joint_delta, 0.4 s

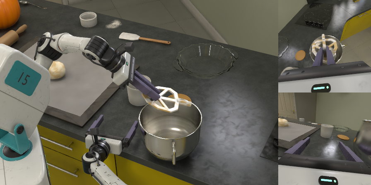R joints 90 14 -100 120 0 -51 -86, 438 200 59, 57 81 -15, 82 -57 0, 128. L joints 133 29 -90 89 -82 79 44, 545 62 266, 64 -24 -73, -35 -94 0, 14. Torso joints 244. Camera 179 -1087 1235, 20 76 -62, 95 -30 -5

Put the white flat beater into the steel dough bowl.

R500500500500499501500500 L498491486487520503491486
